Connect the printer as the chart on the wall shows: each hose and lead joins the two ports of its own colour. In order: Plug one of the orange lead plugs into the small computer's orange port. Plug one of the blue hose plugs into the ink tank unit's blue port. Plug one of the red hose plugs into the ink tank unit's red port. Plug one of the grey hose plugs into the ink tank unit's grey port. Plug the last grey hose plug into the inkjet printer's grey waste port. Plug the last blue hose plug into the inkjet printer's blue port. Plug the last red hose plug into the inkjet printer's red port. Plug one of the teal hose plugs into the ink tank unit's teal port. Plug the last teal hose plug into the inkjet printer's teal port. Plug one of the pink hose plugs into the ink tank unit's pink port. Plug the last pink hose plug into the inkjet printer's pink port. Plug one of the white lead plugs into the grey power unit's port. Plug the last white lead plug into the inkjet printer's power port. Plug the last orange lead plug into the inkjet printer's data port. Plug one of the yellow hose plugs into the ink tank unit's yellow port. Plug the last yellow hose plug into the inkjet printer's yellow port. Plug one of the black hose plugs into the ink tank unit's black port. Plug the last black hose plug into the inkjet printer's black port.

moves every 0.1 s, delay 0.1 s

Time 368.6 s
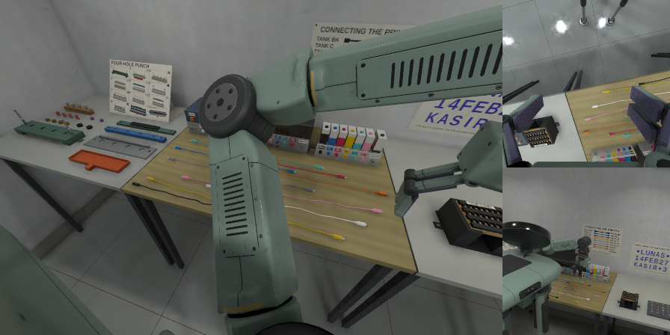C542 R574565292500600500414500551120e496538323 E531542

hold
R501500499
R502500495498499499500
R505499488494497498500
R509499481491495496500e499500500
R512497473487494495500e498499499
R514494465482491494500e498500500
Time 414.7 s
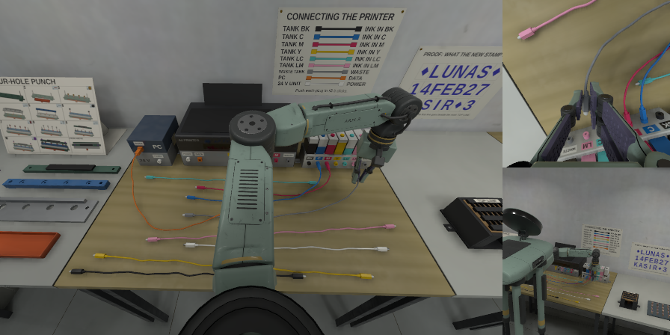C545 R591622363499600499404500528011e506567337 E500545

R541520535501485499500e558512489
R525525528e539510490
R510522518e517510495
R501514510502500499500
R500506504
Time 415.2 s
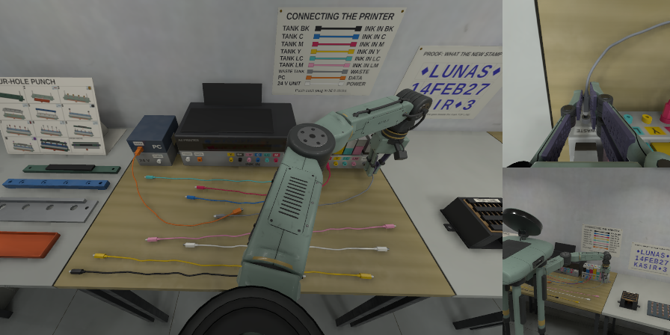C545 R609631378500600499400500502011e531572333 E500545

hold
hold
R500500501500498500500
R500500503500497500500
R501500504
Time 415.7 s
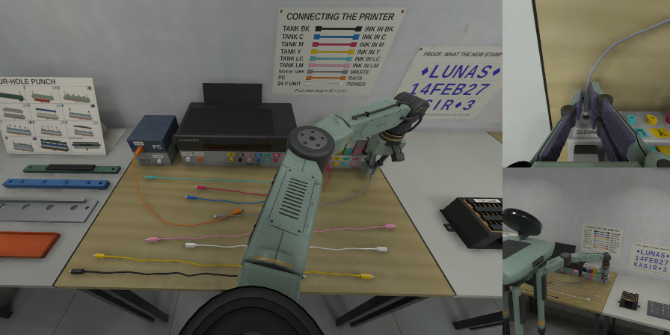C545 R609632379500600500400500500011e531573333 E500545

R500500505
R500500506
R500500508
R500500509
R500500510
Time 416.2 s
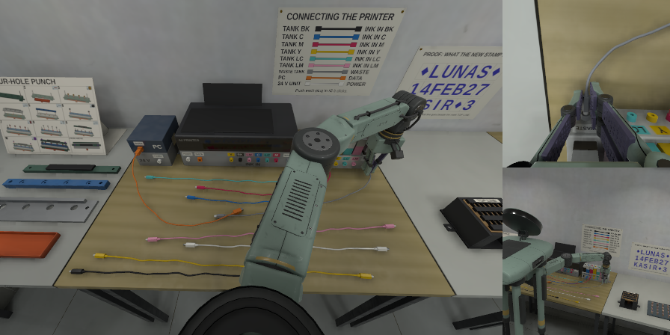C545 R609632381500600499400500499011e534574332 E500545

R500500509
hold
R500500502
R500500499
R500500498
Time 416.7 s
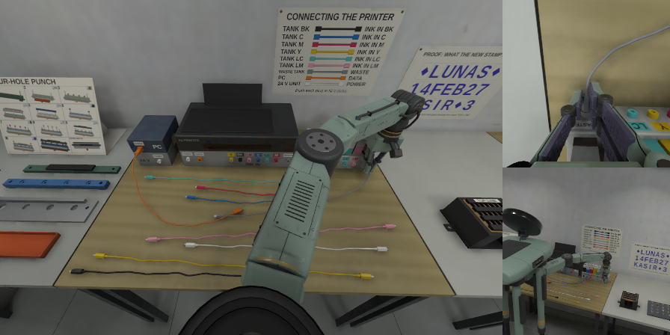C545 R609632383500600499400500499011e535574331 E500545

hold
hold
R500499500
R500499500500500501511
hold
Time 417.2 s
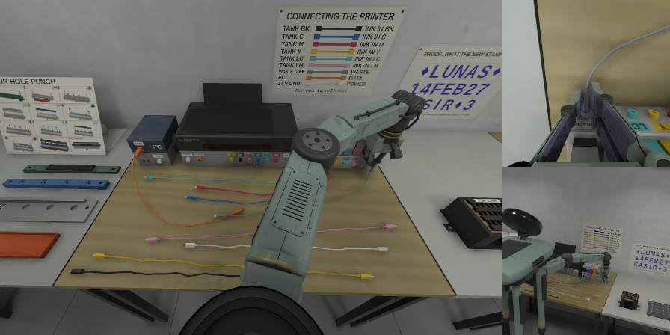C545 R609632382500600500400501499011e534574332 E500545

R500500500500500500500
hold
hold
hold
R500489500
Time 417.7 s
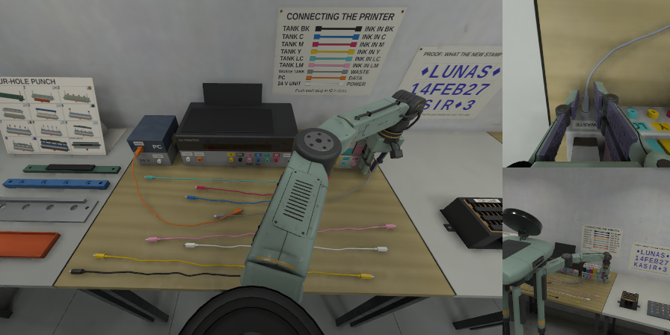C545 R609632382500600500400500499022e534574331 E500545

R498479499500499500528
R486474490
R470477480500497500500e452483514
R454486477500492500500e435485514
R444494478499487500500e430491510
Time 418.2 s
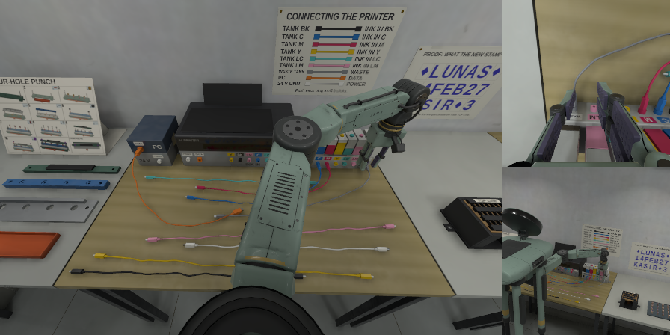C545 R601622377500600501400500495038e524568334 E500545

R442500480498483500500e433496504
R440500481499480500500e435496499
R440501481499478500500e438497494
R441501480498477500500e440496489
R440501480498475500500e441496484
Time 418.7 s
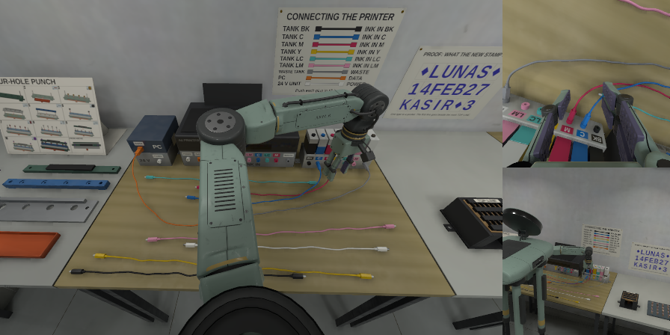C545 R569621366501600502408501461050e486564335 E500545

R439500481498474501500e442494479
R438500480498473501500
R441500481499473500500
R441501481499473500500e448495466
R439501480499473501500
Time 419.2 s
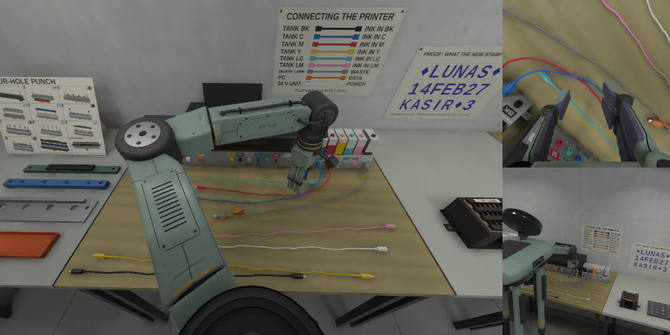C545 R536621355501600501438501422050e455562323 E500545

R440501481499475501500
R440501481499475500500
R441500481499477500500e459499450
R440501481499478500500e465496447
R441502481499480501500
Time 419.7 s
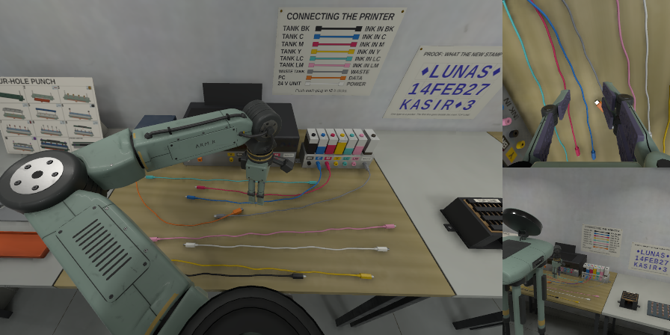C545 R504621345501600501479501402050e429561298 E500545

R442505481499483501500
R457511486499489500500
R472517491499493500500
R486513496
hold
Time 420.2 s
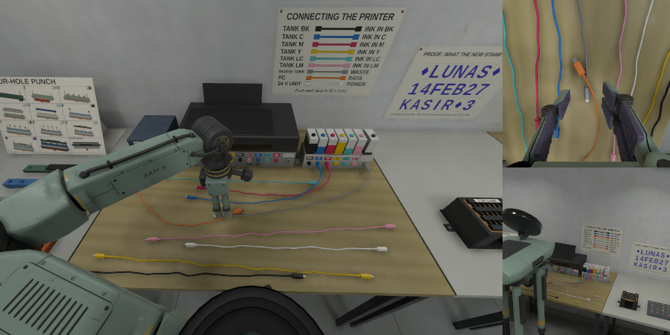C545 R481626337501600500502500400050e416565274 E500545

hold
hold
R515504500500499500463e505496512
R531509500
R538510499
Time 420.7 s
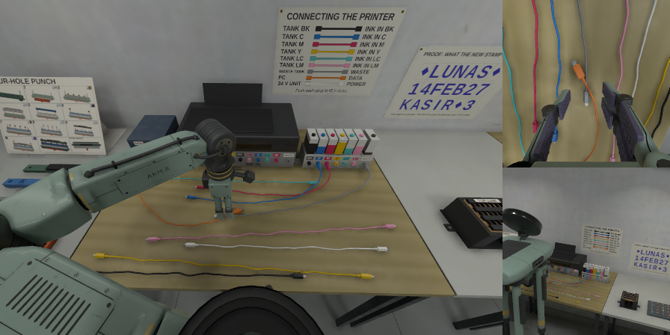C545 R482628337501600500503500400049e417564275 E500545

R535511499
R521515500
R507519500
R500518500
R500513500
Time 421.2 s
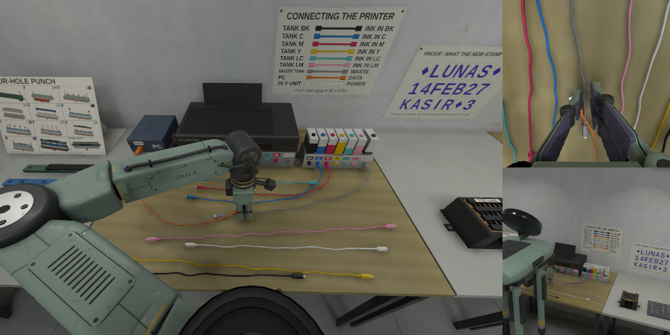C545 R496635337500600500503500400013e421567287 E500545

R500507500e500500500
hold
R500501500500500500493
R500501500500500500493
R500501500500500500494
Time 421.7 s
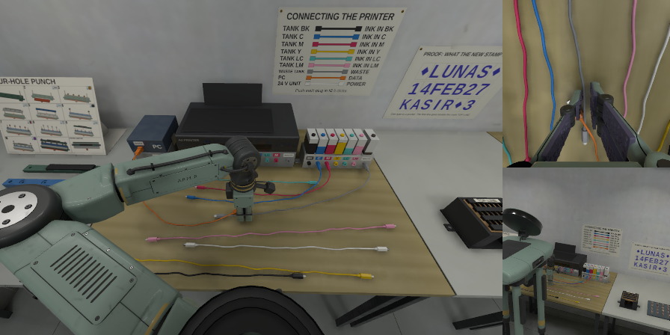C545 R496639337500600500503500400010e421568287 E500545

R500501500500500500494
hold
hold
hold
hold
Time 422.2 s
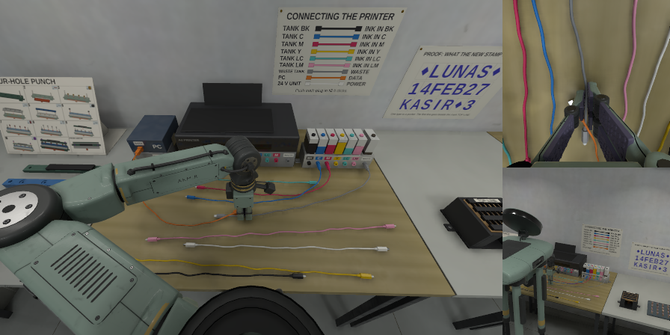C545 R496639337500600500503500400003e421568287 E500545

hold
hold
R508492498
R518486497
R529489496
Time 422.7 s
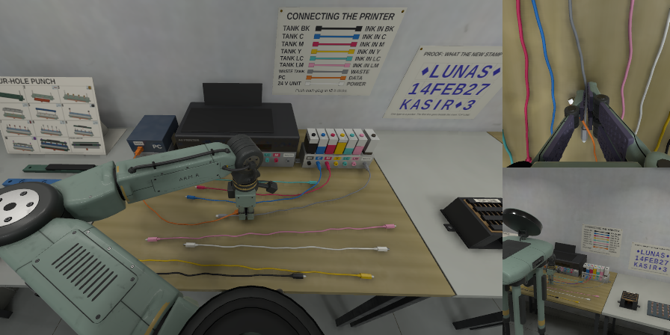C545 R499637336500600500503500400003e422567288 E500545

R535497496
R532506497
R524511497500500499517e514502520
R513509498
hold
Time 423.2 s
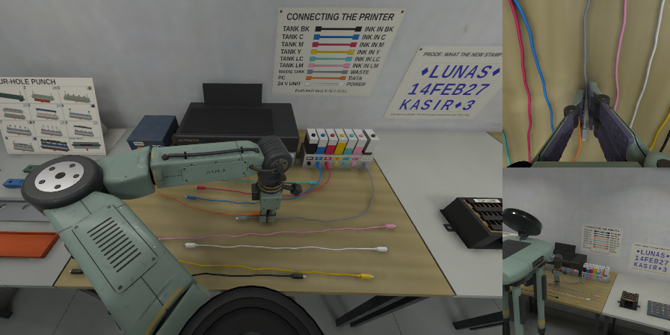C545 R513637335500600500503500400005e430567301 E500545

hold
hold
hold
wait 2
R500489500
R499477500500500500530
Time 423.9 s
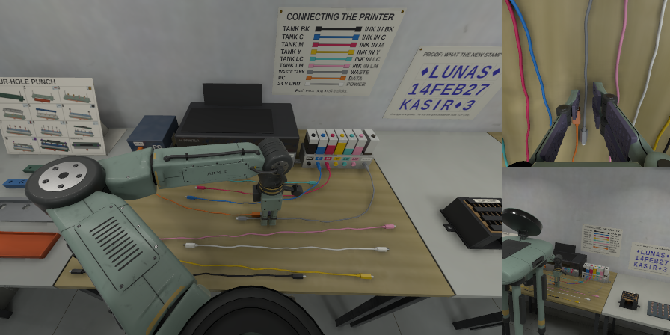C545 R514639334500600500503500400020e430567302 E500545

R495467500
R489464500
R473475500
R460490500e480498465
R466507500
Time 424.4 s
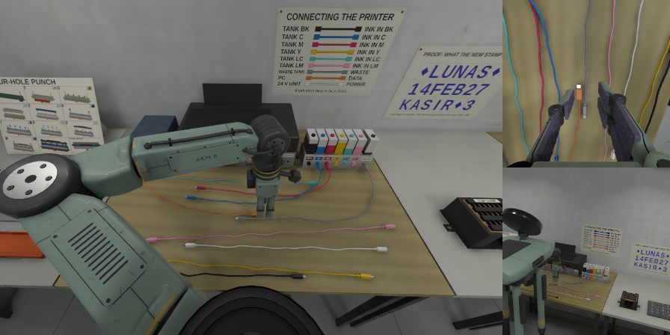C545 R508623334500600500503500400042e426561295 E500545

R479516500
R491513500500500501500
hold
R500500500
hold
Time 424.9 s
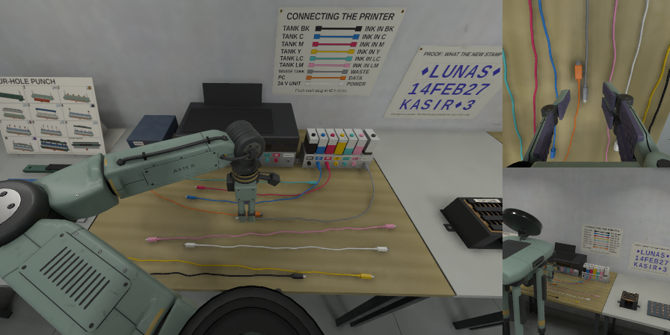C545 R498627334500600500503500400050e421564286 E500545

R501501500500500500467
R507501500
R516501500500501500500
R525502501
R531504501500502500500
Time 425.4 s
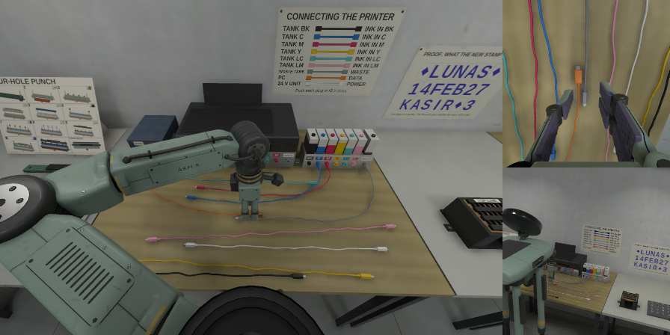C545 R501627334500600500503500400037e423564289 E500545

R530510501500502500500
R525516500500502500500
R515519500e509506514
R505518500e502507505
R500514500e498506500
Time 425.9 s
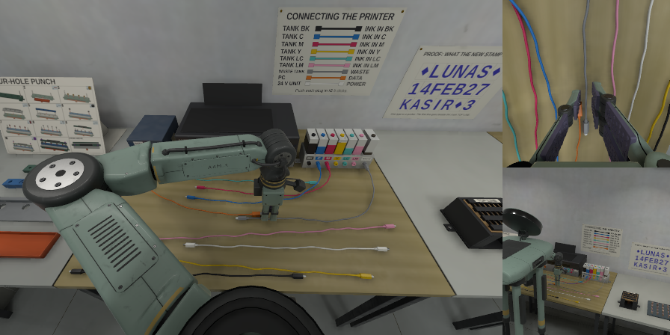C545 R515634335500600500500500400017e431566302 E500545

R500510500
R499506500
R498501500
R491500500
R484500500
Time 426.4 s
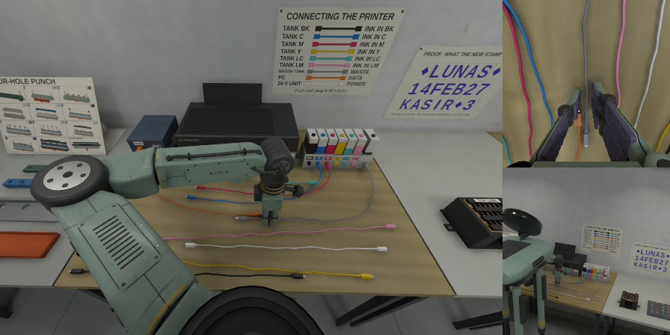C545 R514639335500600500500500400017e431568302 E500545

R481500500
R480500500
R480500500
R480500500
R480500500e490497482
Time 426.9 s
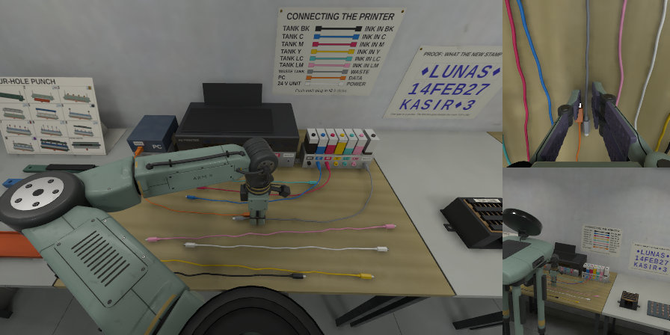C545 R505639335500600500500500400017e424569294 E500545

R482500500
R488500500
hold
hold
hold
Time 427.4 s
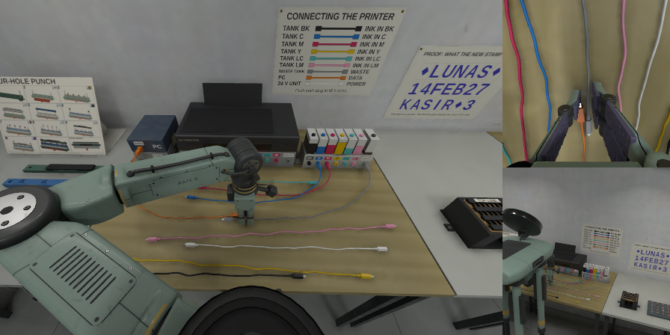C545 R497639335500600500500500400017e421568287 E500545

R500489500
R500478500500500500533
R500472500
R500473500
R499485500
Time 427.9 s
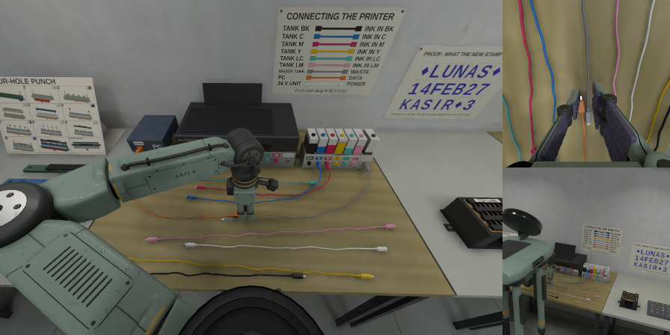C545 R497631335500600500500500400022e421565286 E500545

R499497500
R499502501
hold
hold
hold
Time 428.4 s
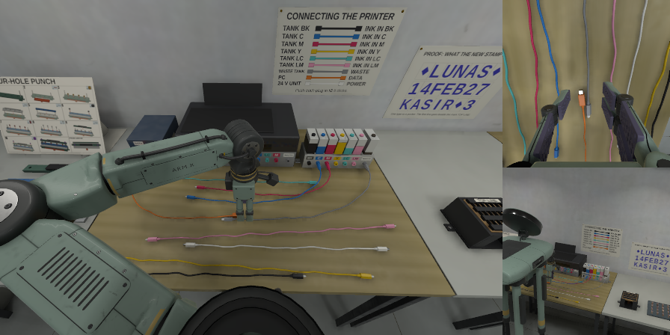C545 R497627335500600500500500400050e421563286 E500545

R491501497500500500467e496497490
R480501493
R468502490500499500500
R461503489
R459505488500499500500
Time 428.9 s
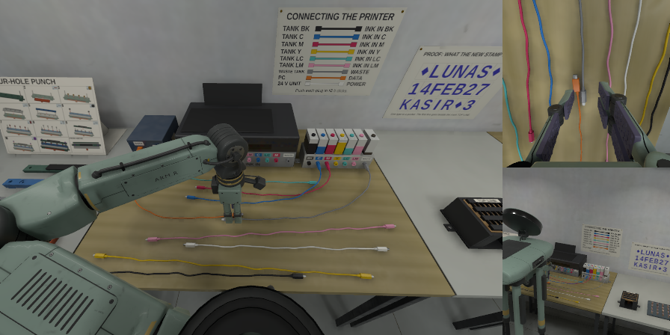C545 R486628332500600500501500400034e417564277 E500545

R461509488500498500500
R473517492e494508473
R488523496
R498521499
R500513500
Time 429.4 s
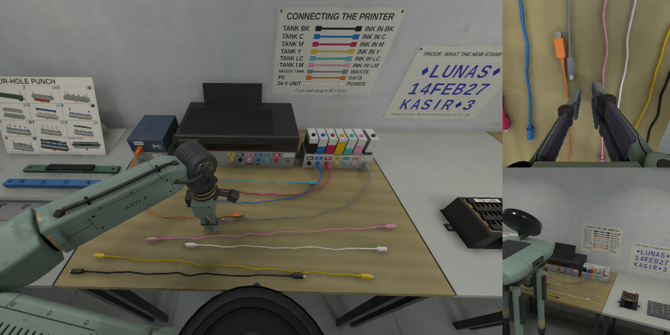C545 R472636327501600500502500400017e412569259 E500545

R500506500
R501502501
R501501506
R501500511
R501500514
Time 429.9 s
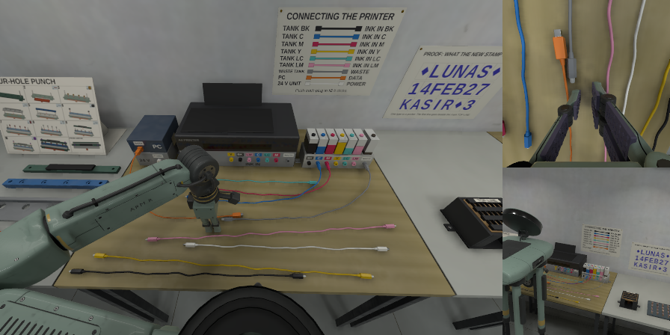C545 R473639329500600500502500400017e412571261 E500545

R501500513
R500500508
R501500503
R509500500
R517500500e503495512
